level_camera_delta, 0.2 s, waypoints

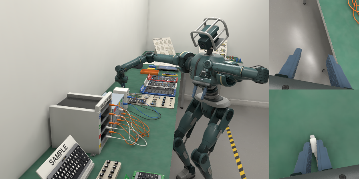R -78 708 2230, 17 86 48, 94 0 -33, 11. L 408 516 1461, -31 87 -39, -78 0 62, 50. Base. Camera 1544, 1 31 95, 100 -4 0

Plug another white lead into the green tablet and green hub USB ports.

R490450490504490503489 L499500500500501500500 B500500500
